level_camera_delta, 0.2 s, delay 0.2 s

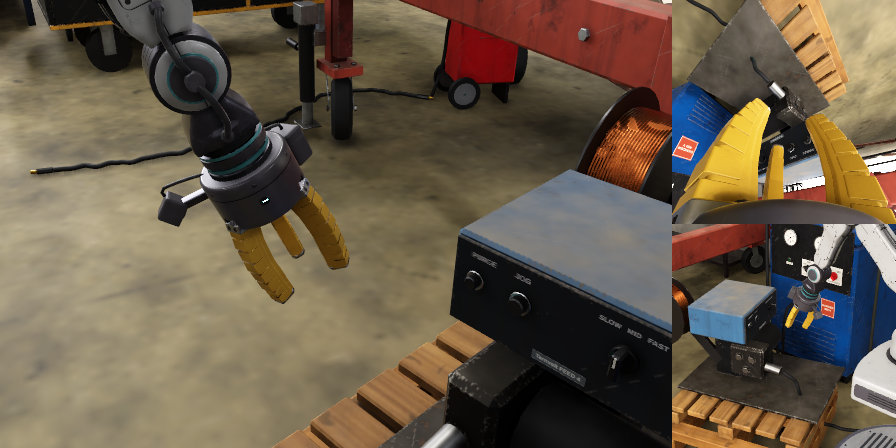R -30 389 583, 38 91 14, -33 -1 95, 52. Camera 817, 0 50 87, 100 0 0

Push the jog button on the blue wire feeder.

R562532487510506467448
